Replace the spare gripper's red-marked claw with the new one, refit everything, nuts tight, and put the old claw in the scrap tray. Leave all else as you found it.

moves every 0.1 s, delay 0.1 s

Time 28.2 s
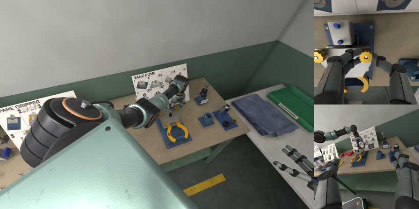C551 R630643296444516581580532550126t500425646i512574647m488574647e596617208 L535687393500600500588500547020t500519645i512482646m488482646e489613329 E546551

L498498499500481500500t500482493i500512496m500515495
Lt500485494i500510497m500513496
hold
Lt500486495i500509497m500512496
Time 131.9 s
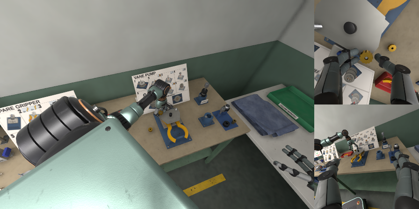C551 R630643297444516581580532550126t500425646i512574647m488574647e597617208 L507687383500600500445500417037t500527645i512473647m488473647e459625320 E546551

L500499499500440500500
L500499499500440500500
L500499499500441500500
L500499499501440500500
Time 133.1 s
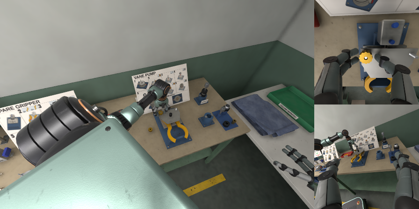C551 R630643297444516581580532550126t500425646i512574647m488574647e597617208 L508688384500600500589500546037t500527645i512473647m488473647e459625320 E546551

hold
hold
Lt500499500i500502500m500503500
L499498499t500495500i500505500m500506500
hold
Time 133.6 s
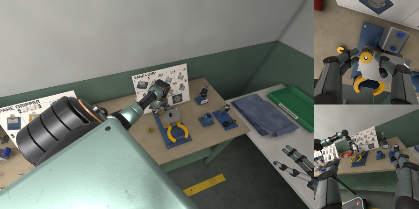C551 R630643297444516581580532550126t500425646i512574647m488574647e597617208 L508688384500600500585500553035t500527645i512474647m488475647e459625320 E546551

Lt500496500i500505500m500506500
Lt500496500i500505500m500505500
L499499499500504500500t500499500i500501500m500501500
L499499499500523500500t500491497i500507498m500507497
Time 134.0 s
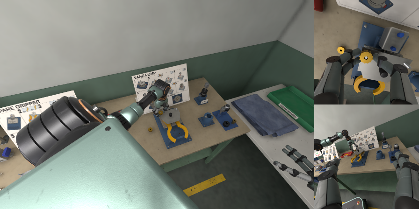C551 R630643297444516581580532550126t500425646i512574647m488574647e597617208 L508687384500600500585500553024t500522645i512480647m488481647e459625320 E546551

L500499499500545500500t500481492i500514495m500515494
L500499499500557500500t500476489i500519492m500519492
L499499499500560500500t500478490i500517493
L499499499500560500500m500518493
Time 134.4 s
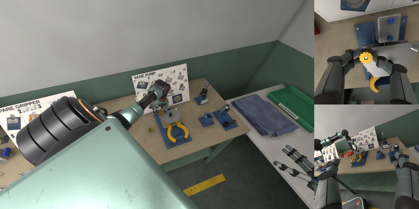C551 R630643297444516581580532550126t500425646i512574647m488574647e597617208 L508688383500600500600500493020t500520644i512482646m488482646e459625320 E546551

L499498499500559500500t500478491
L499498499500560500500
L499498499500560500500
L499498499500559500500
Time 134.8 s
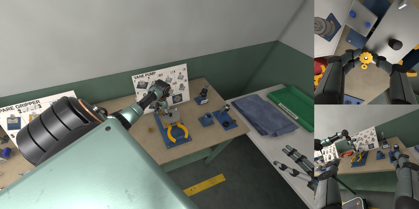C551 R630643297444516581580532550126t500425646i512574647m488574647e597617208 L507688383500600500561500421020t500520644i512482646m488482646e459625320 E546551

L499499499500560500500
L499499499500559500500t500479491i500516494m500517494
L499498499500560500500t500480491m500516494
L499498499500560500500i500515494
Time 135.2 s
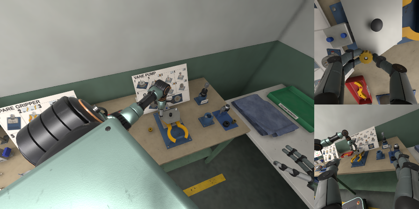C551 R630643297444516581580532550126t500425646i512574647m488574647e597617208 L507688383500600500480500402020t500520645i512482646m488482646e459625320 E546551

L499499500500559500500t500480492i500515495
L499499500500560500500
L499498500500560500500
L499499500500559500500
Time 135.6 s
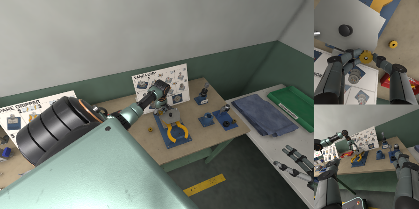C551 R630643297444516581580532550126t500425646i512574647m488574647e597617208 L507688384500600500414500449020t500520645i512482646m488482646e458625320 E546551

L500499500500560500500
L500499499500560500500t500482492i500514495m500515495
L500499499500559500500
L500499499500560500500t500482493m500514495
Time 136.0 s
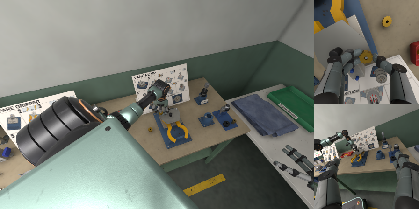C551 R630643297444516581580532550126t500425646i512574647m488574647e597617208 L507688384500600500405500532020t500520645i512482646m488482646e458625320 E546551

L500499499500559500500i500513495
L500499499500559500500
L500499499500560500500
L500499499500559500500
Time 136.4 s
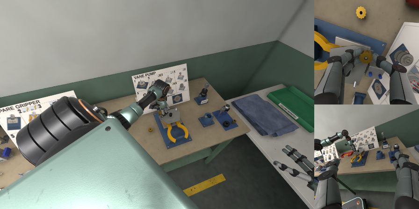C551 R630643297444516581580532550126t500425646i512574647m488574647e597617208 L507688384500600500461500592020t500520645i512482646m488482646e459625321 E546551

L500499499500560500500
L500499499501558500500
L500499499501544500500
L499499499500520500500
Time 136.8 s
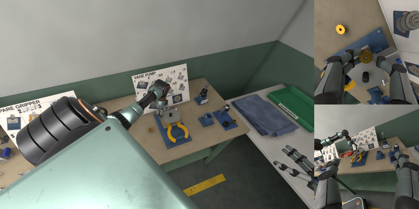C551 R630643297444516581580532550126t500425646i512574647m488574647e597617208 L507688384500600500533500594020t500520645i512482646m488482646e459625321 E546551

hold
Lt500483493i500513496m500513495
Lt500485494i500511496m500512496
Lt500493498i500505499m500506499
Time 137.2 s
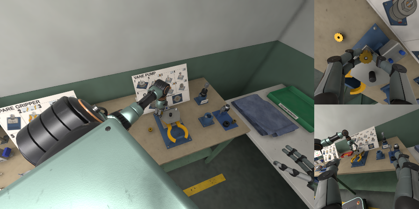C551 R630643297444516581580532550126t500425646i512574647m488574647e597617208 L507688384500600500549500587022t500521645i512481646m488481647e459625321 E546551

Lt500501500i500499500m500499500
Lt500502500i500498500m500498500
L499499499500499500500t500503500i500497500m500497500
L499499499500483500500t500503500i500496500m500496500
L499499499500461500500t500505500i500495500m500493500
L499499499501446500500m500495500
L499499499501441500500i500497500
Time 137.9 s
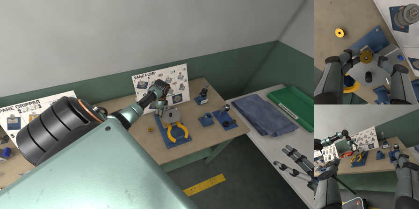C551 R630643297444516581580532550126t500425646i512574647m488574647e597617208 L507688384500600500526500597030t500525645i512477646m488477647e459625321 E546551

L499499499500441500500
L499499499500439500500
L499499499500441500500
L499499498500441500500
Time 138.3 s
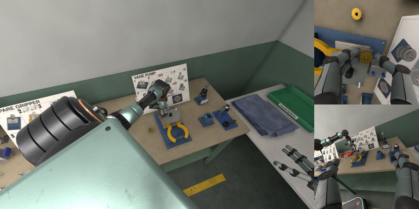C551 R630643297444516581580532550126t500425646i512574647m488574647e597617208 L507688384500600500436499577036t500527645i512474646m488474647e459625320 E546551

L499499498500440499500
L499498499500441499500
L499498499500440500500
L500499499500440500500
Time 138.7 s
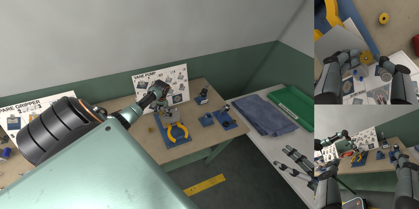C551 R630643297444516581580532550126t500425646i512574647m488574647e597617208 L507688384500600500400500503036t500527645i512474646m488474647e458625320 E546551

L500500498500441500500
L500499498500440500500
L499499498500440500500
L500498499500440500500
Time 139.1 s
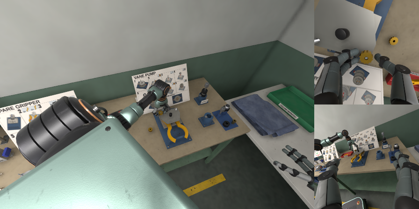C551 R630643297444516581580532550126t500425646i512574647m488574647e597617208 L507688383500600500424500435036t500527645i512474646m488474647e459625320 E546551

L500499499500440500500
L500499499500440500500
L500499499500441500500
L500498499501440500500
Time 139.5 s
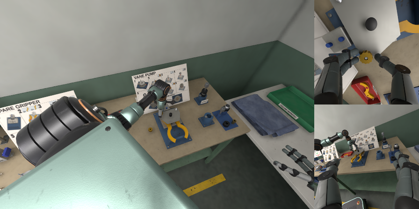C551 R630643297444516581580532550126t500425646i512574647m488574647e597617208 L507688383500600499498499400036t500527645i512474646m488474647e459625320 E546551

L500499499501441500500
L499499499500440500500
L499499500500440499500
L499499500500441500500
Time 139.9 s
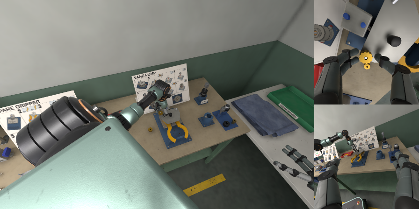C551 R630643297444516581580532550126t500425646i512574647m488574647e597617208 L508688383500600499581500442036t500527645i512474646m488474647e459625320 E546551

L500499500500442500500
L500499500500441500500
L499499500500441500500
L499499499500451500500
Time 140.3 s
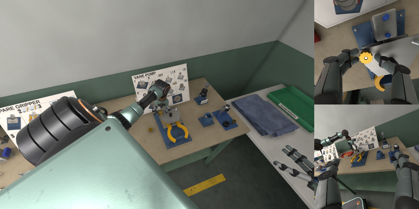C551 R630643297444516581580532550126t500425646i512574647m488574647e597617208 L508688384500600500598500522036t500527645i512474646m488474647e459625321 E546551

L499499499500474500500
hold
hold
hold
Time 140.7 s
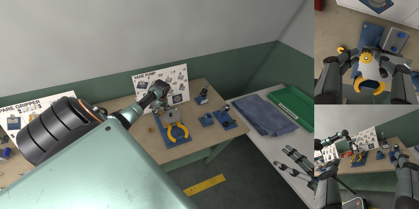C551 R630643297444516581580532550126t500425646i512574647m488574647e597617208 L508688384500600499585500553036t500527645i512474646m488474647e459625321 E546551

L500498499t500496500i500505500m500505500
L500498499501500500500
Lt500496500m500505500
Lt500496500i500505500m500505500
Lt500496500i500504500m500504500
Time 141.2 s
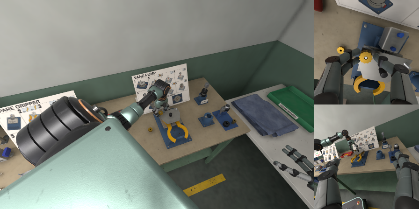C551 R630643297444516581580532550126t500425646i512574647m488574647e597617208 L508688384500600500585500553028t500524645i512478646m488478647e459625320 E546551

L499499499500504500500t500496500
L499499499500524500500t500494498i500505498m500506498
L500499499500545500500t500484493i500513495m500513495
L500499499500556500500t500478490i500517493m500518493
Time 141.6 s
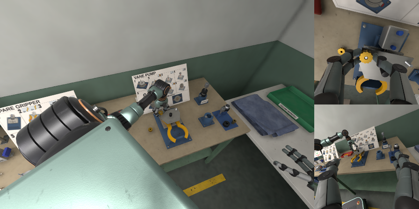C551 R630643297444516581580532550126t500425646i512574647m488574647e597617208 L508688384500600500591500541023t500521645i512480647m488481647e459625320 E546551

L499499499500559500500t500480491i500516494m500516493
L499499499500560500500t500480491i500517494m500518493
L499499499500560500500t500479491
L499498499500560500500i500517494
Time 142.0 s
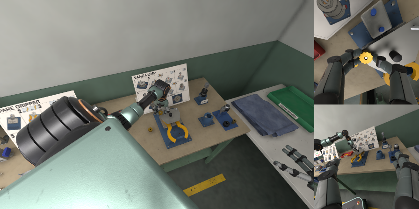C551 R630643297444516581580532550126t500425646i512574647m488574647e597617208 L508688384500600500588500452020t500520644i512482646m488482646e459625320 E546551

L499498499500559500500
L499499499500560500500
L499499499500559499500
L499498499500559499500
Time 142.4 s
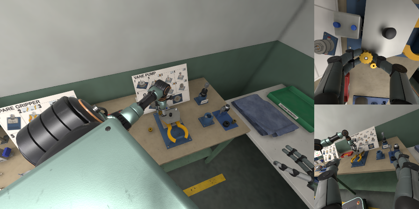C551 R630643297444516581580532550126t500425646i512574647m488574647e597617208 L507688383500600500533500405020t500520644i512482646m488482646e459625320 E546551

L499499499500560500500
L499499499500560500500
L499498499500561500500t500480491i500516494m500516494
L499499500500560500500
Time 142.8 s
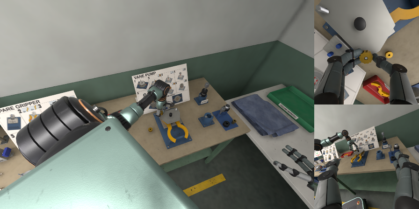C551 R630643297444516581580532550126t500425646i512574647m488574647e597617208 L507688383500600500451500413020t500520644i512482646m488482646e459625320 E546551

L499499500500559500500
L499498499500559500500
L500499500500559500500
L500499500500559500500
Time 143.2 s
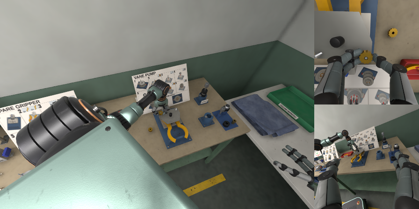C551 R630643297444516581580532550126t500425646i512574647m488574647e597617208 L507688384500600500402500480020t500520644i512482646m488482646e458625320 E546551

L500498499500560500500
L500498499501560500500
L500499499500559500500
L500499499500559500500
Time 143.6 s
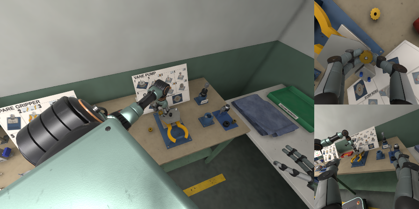C551 R630643297444516581580532550126t500425646i512574647m488574647e597617208 L507688384500600500420500560020t500520644i512482646m488482646e459625320 E546551

L500498499500559500500
L500499499500559500500
L500499499500560500500
L500498499501559500500
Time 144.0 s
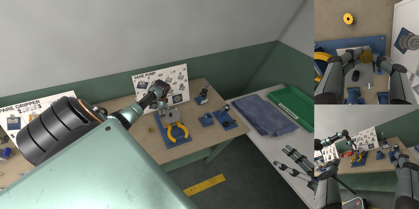C551 R630643297444516581580532550126t500425646i512574647m488574647e597617208 L507688384500600500491500600020t500520644i512482646m488482646e459625320 E546551

L500498499501543500500
L500499499500521500500
hold
hold
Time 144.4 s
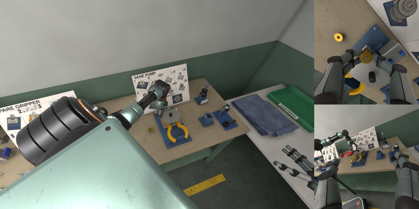C551 R630643297444516581580532550126t500425646i512574647m488574647e597617208 L508688384500600500550500587020t500520644i512482646m488482646e459625321 E546551

Lt500482493i500515495m500515495
Lt500492497i500507498m500507498
Lt500501500i500499500m500499500
L499498499500496500500t500502500i500498500m500498500
L499499499500476500500t500503500i500497500m500497500
L499499499500454500500t500503500i500496500m500497500
L499499499501442500500t500505500i500495500m500494500
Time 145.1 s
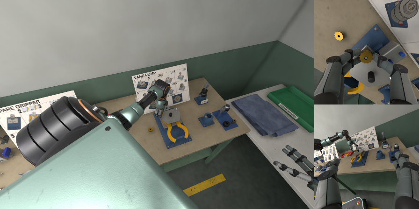C551 R630643297444516581580532550126t500425646i512574647m488574647e597617208 L508688384500600500538500593025t500522645i512479646m488480646e459625321 E546551

L498499499501441500500
L498499499500441500500t500503501i500497500
L498499499500439500500
L499499499500439500500
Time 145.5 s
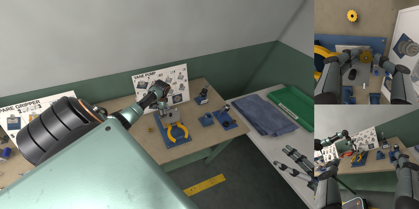C551 R630643297444516581580532550126t500425646i512574647m488574647e597617208 L507688384500600500457500590035t500527645i512475646m488474647e459625320 E546551

L499499498500439500500i500499500
L499499498500440499500
L499499498500439500500
L499499499500439500500
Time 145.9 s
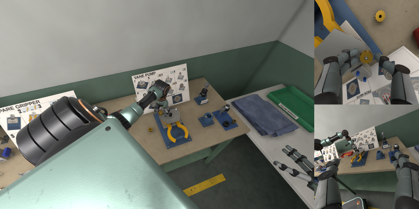C551 R630643297444516581580532550126t500425646i512574647m488574647e597617208 L507688384500600500401500516036t500527646i512474646m488474647e458625320 E546551

L500499499500439500500
L500499499500440500500
L500499498500439500500
L500499498500439500500
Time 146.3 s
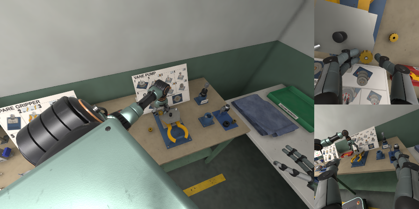C551 R630643297444516581580532550126t500425646i512574647m488574647e597617208 L507688384500600499423499436036t500527646i512474646m488474647e459625320 E546551

L500499498500439500500
L500499499500440500500
L500499499501440500500
L500499499501439500500
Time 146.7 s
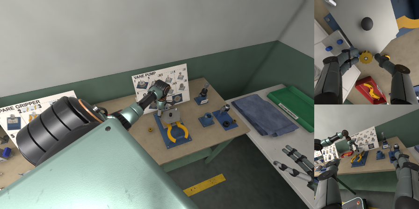C551 R630643297444516581580532550126t500425646i512574647m488574647e597617208 L507688383500600499500499400036t500527646i512474646m488474647e459625320 E546551

L499499499500439500500
L499499500500440500500
L500499500500439500500
L500499500500439500500
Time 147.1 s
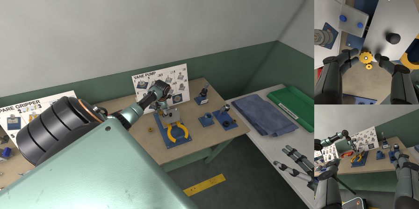C551 R630643297444516581580532550126t500425646i512574647m488574647e597617208 L507688383500600500575500434036t500527646i512474646m488474647e459625320 E546551

L500499500500439500500
L499498500501441500500
L499499499501444500500
L499499499500463500500
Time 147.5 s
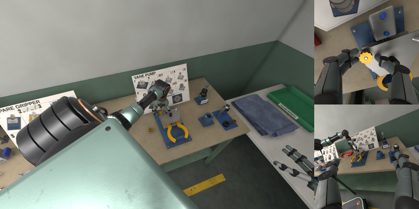C551 R630643297444516581580532550126t500425646i512574647m488574647e597617208 L508688384500600500600500504036t500527646i512474646m488474647e459625320 E546551

L499499499500485500500
hold
hold
Lt500495500i500504500m500504500
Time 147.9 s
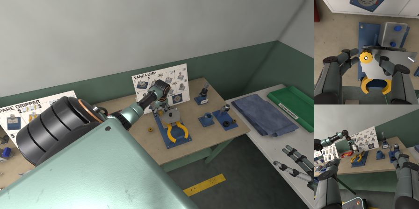C551 R630643297444516581580532550126t500425646i512574647m488574647e597617208 L508688384500600500593500536036t500527646i512474646m488474647e459625320 E546551

L500499499i500510500m500510500
Lt500495500i500510500m500506500
Lt500495500i500505500m500505500
Lt500495500i500499500m500500499
L500499499500504500500t500494498i500506498m500505498
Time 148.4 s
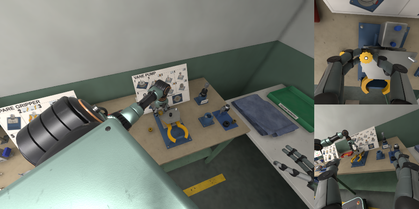C551 R630643297444516581580532550126t500425646i512574647m488574647e597617208 L508688384500600500593500536025t500522646i512480647m488480647e459625320 E546551

L500499499500523500500t500481492i500517494m500516495
L499499499500545500500t500478489i500521492m500519493
L499499499500557500500t500479491i500519493
L499499499500558500500t500480491m500517494
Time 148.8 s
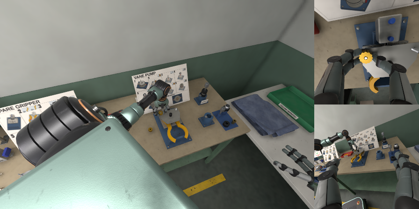C551 R630643297444516581580532550126t500425646i512574647m488574647e597617208 L508688383500600500600500495020t500519645i512481646m488482646e459625320 E546551

L499498499500559500500t500479491i500519493
L499498499500559499500t500480491i500518493
L499498499500559499500t500481492i500517494m500515495
L499498499500559500500t500479491i500519493m500517494
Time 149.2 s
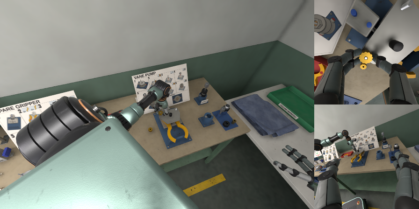C551 R630643297444516581580532550126t500425646i512574647m488574647e597617208 L507688383500600500563500423020t500519645i512482646m488482646e459625320 E546551

L499498499500559500500t500476489i500521492m500520493
L500498499500560500500t500478489i500520492m500518493
L500498499500558500500t500479491i500518493m500517494
L500498499500558500500t500481492i500517494m500515495
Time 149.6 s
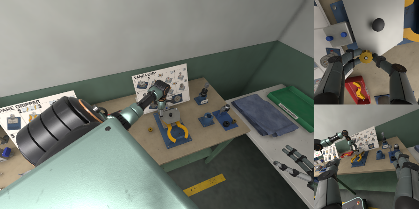C551 R630643297444516581580532550126t500425646i512574647m488574647e597617208 L507688383500600500485500401020t500520645i512482646m488482646e459625320 E546551

L500498499500559500500t500478490i500519493m500517493
L500498499500559500500t500475488i500521492m500519492
L500498499500558500500t500476488i500520492
L500498499500559500500
